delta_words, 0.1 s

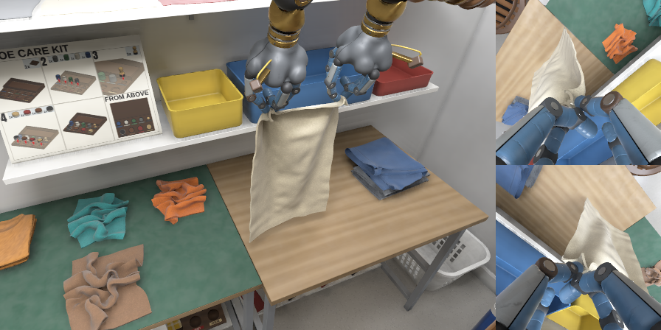R 248 375 742, -10 96 26, -94 0 -34, 2, tips 0 -3 175, -21 0 142, 0 18 179, -72 0 179. L 51 374 671, -9 96 26, -94 0 -34, 2, tips 0 5 175, -21 0 142, -1 -16 178, -72 0 179. Base. Camera 920, 0 64 77, 100 -1 0

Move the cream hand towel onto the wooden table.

R right 4 down 1 near 2 tipaway 0 close 2t500509495i500500501m501486493r500500500 L right 4 down 1 near 2 tipaway 0 close 2t500490494i500500500m501513493r500500500 B500500500
